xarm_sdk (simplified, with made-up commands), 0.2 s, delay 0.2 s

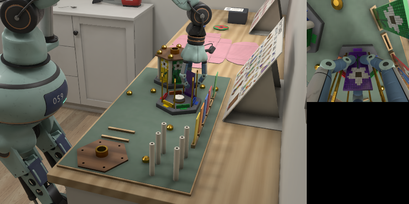R 516 172 75, -4 -8 -100, 47 -88 5, 13, tips 0 -14 147, 12 6 146, -14 8 147. Base. Camera 767 -1017 634, -28 84 -46, 95 32 0
arm.set_servo_cartesian([516.0, 171.8, 75.2, 177.1, 4.2, 27.6])
arm.set_gripper_position(78)
arm.move_thumb(0.0, -14.1, 146.7)
arm.move_index(12.0, 6.5, 146.3)
arm.move_middle(-13.7, 7.9, 146.8)
base.move(0.0, 0.0, 0.0)

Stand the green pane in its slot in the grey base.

arm.set_servo_cartesian([516.1, 171.8, 98.4, 177.1, 4.2, 27.6])
arm.set_gripper_position(85)
arm.move_thumb(0.0, -14.5, 146.7)
arm.move_index(13.1, 7.4, 146.4)
arm.move_middle(-12.6, 7.9, 146.6)
base.move(-0.1, 0.2, 0.0)
